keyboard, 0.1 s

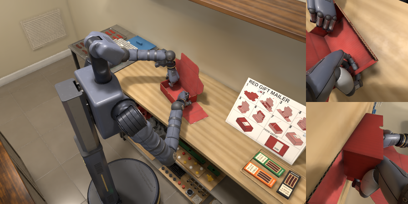R 192 1142 1167, 78 50 38, -43 -2 90, 0, tips 18 37 107, 19 50 109, 6 46 62, -10 43 56, -22 42 51. L 59 1140 1345, -20 90 39, -42 -44 80, 2, tips 18 -34 107, 19 -56 104, 6 -46 63, -10 -43 56, -22 -42 51. Base. Camera 1975, -3 70 71, 100 5 0

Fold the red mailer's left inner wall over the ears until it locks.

L> f2 i1 x2 thumb -1 1 1 index -1 -1 1
